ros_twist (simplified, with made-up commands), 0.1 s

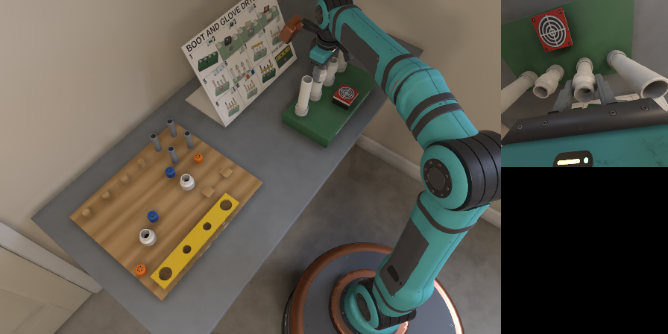R 677 -240 157, 0 0 -100, -27 96 0, 40. Base. Camera 156 432 989, 40 -30 -87, -60 -80 0

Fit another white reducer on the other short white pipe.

twist: {linear: {x: 0.007, y: -0.003, z: -0.064}, angular: {x: 0.00, y: 0.00, z: 0.00}}
gripper: {position: 0.032}
cmd_vel: {linear: {x: 0.000, y: 0.000}, angular: {z: 0.00}}
